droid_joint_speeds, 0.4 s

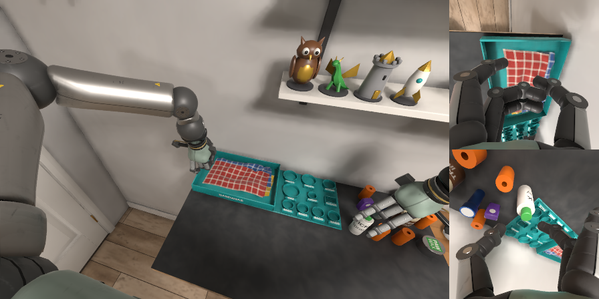R joints 91 65 -90 106 -75 3 -7, 540 -316 143, 18 22 -96, -75 66 1, 50, tips 0 -38 145, 23 98 133, 0 29 146, -23 98 133. L joints 109 45 -120 109 -61 -9 -28, 578 241 116, 31 0 -95, 95 -1 31, 0, tips 0 22 137, 23 -32 146, 0 20 110, -23 20 110. Torso joints 790. Base. Camera 134 24 652, 69 22 -69, 31 -95 0

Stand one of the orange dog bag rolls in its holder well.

[-0.09, 0.12, -0.01, -0.13, 0.04, -0.08, 0.02, 0.61, 0.000, 0.008, -0.001, 0.000, 0.000, 0.000, 0.000, 0.001, 0.000, 0.000, -0.002, 0.002, 0.00, 0.00, 0.00, 0.00, 0.00, 0.00, 0.00, 1.00, 0.000, 0.000, 0.000, 0.000, 0.000, 0.000, 0.000, 0.000, 0.000, 0.000, 0.000, 0.000, 0.000, 0.000, 0.000, 0.000]
